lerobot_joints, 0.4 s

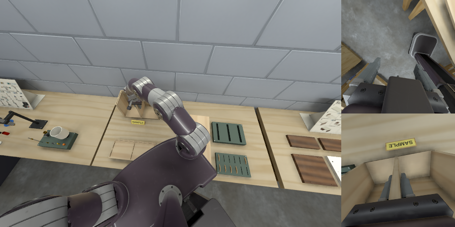R joints -10 63 26 49 -4 40 52, 576 -111 944, 5 -4 -100, 63 78 0, 19. L joints 81 8 36 118 0 18 -81, 105 463 1079, 0 0 -100, 1 -100 0, 94. Torso joints 879. Base. Head -34 60. Camera -2 -36 1738, 41 -28 -87, -57 -82 0
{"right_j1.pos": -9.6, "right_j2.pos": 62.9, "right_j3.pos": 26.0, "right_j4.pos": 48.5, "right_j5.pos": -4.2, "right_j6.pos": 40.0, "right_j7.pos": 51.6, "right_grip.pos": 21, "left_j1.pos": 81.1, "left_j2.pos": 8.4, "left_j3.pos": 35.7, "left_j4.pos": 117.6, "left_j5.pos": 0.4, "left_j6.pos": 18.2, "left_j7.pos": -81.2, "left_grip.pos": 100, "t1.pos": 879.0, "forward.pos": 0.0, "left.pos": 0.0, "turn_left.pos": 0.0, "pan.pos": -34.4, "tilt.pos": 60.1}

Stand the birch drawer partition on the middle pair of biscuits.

{"right_j1.pos": -9.6, "right_j2.pos": 62.6, "right_j3.pos": 26.4, "right_j4.pos": 48.7, "right_j5.pos": -4.3, "right_j6.pos": 39.1, "right_j7.pos": 51.8, "right_grip.pos": 0, "left_j1.pos": 81.2, "left_j2.pos": 8.5, "left_j3.pos": 35.7, "left_j4.pos": 117.6, "left_j5.pos": 0.4, "left_j6.pos": 18.2, "left_j7.pos": -81.2, "left_grip.pos": 100, "t1.pos": 879.1, "forward.pos": 0.0, "left.pos": 0.2, "turn_left.pos": 0.0, "pan.pos": -34.4, "tilt.pos": 60.1}
